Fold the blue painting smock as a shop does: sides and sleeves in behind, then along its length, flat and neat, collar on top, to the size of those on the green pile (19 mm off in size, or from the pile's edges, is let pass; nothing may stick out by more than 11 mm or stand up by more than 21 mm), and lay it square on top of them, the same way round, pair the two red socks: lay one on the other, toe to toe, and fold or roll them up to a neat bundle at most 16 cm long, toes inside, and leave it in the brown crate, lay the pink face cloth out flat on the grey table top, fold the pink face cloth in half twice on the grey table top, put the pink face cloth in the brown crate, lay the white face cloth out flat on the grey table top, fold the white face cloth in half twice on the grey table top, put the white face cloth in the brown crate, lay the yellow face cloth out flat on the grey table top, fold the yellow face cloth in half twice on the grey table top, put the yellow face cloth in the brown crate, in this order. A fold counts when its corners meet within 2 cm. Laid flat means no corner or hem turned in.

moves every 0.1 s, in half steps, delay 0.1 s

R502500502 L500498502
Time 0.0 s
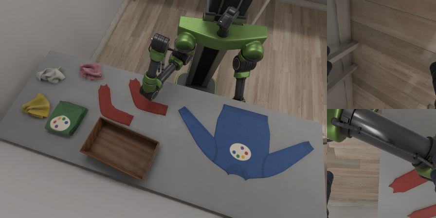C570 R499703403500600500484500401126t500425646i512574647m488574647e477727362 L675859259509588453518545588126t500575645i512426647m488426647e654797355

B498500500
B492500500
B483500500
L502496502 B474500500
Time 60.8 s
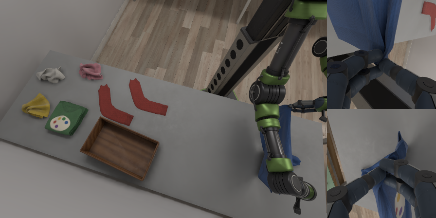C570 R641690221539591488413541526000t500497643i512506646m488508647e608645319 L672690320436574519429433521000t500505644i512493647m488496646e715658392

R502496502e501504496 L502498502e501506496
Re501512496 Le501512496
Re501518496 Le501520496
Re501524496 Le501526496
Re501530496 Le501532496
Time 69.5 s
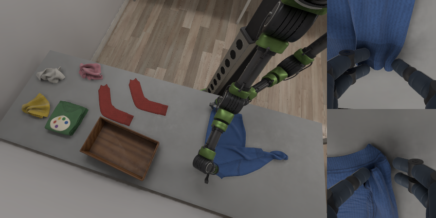C570 R565758243500600500404500528038t500472646i512526647m488527647e587678322 L595758342500600500404500528035t500526645i512473646m488475646e685686382

Lt500501500
R499498504 L500498502
R497498504 L497498504
R495498505 L495500503i500501500
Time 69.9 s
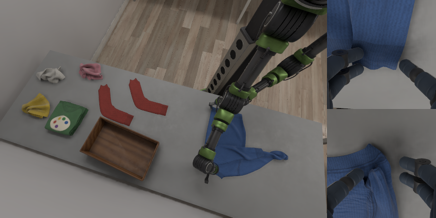C570 R565758243500600500404500528046t500468646i512531647m488531646e587678322 L595758342500600500404500528046t500532645i512468646m488469646e685686382

R493498505 L493500505
R493498505 L493498505
R493496505 L493498505
R495496505 L493498503
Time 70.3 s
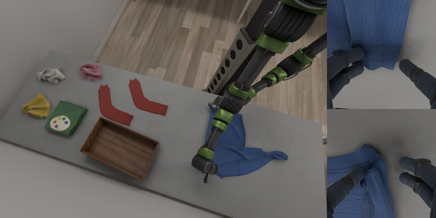C570 R564758243500600500404500528046t500468646i512531647m488531646e586678322 L594758343500600500404500528046t500532645i512469646m488469646e684686382

R495496503 L493498503
R495498503 L493498505
R493498505 L493498505
R493498505 L493498505
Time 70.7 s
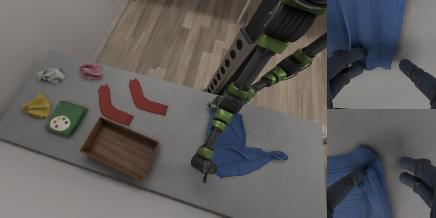C570 R563758244500600500404500528046t500468646i512531647m488531646e585678322 L592758343500600500404500528046t500532645i512469646m488469646e683685381

R493496505 L493498505
R493496505 L495498505
R493496505 L495498505
R493498503 L493498503
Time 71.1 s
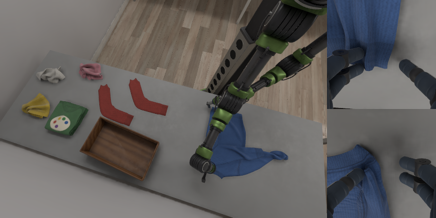C570 R561758244500600500404500528046t500468646i512531647m488531646e585678322 L591758343500600500404500528046t500532645i512469646m488469646e682685381

R493498503 L493498503
R495498503 L495498503
hold
hold
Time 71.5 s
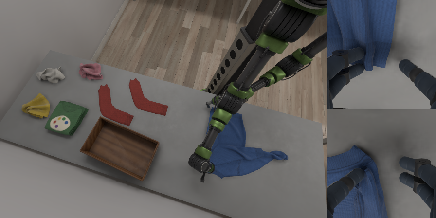C570 R560758244500600500404500528046t500468646i512531647m488531646e584677322 L590758344500600500404500528046t500532645i512469646m488469646e681685381

hold
R499494504 L497496504
R497490504 L495494503
R495488505 L493490505
R493488505 L493490505
R493488505 L493488505
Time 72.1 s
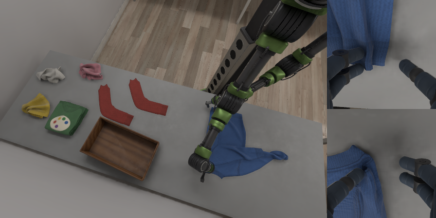C570 R559757245500600500404500528046t500468646i512531647m488531646e584678322 L589757344500600500404500528046t500532645i512469646m488469646e680684381

R495486505 L493488505
R497476504500500498500 L495478503501500504500
R499466504499500494500 L500468502503500509500
R500460502497500491500 L504460503502500511500
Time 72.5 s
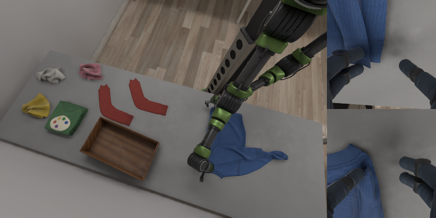C570 R558755245500600500404500528046t500468646i512531647m488531646e584678323 L587755344499600500404499528046t500532645i512469646m488469646e679684381

R504456503497500491500 L508458499502500511500
R518454501497500495500 L531452485502500514500
R533452498494500497500 L558446469499500518500
R545452496492500499500 L578442459498500522500
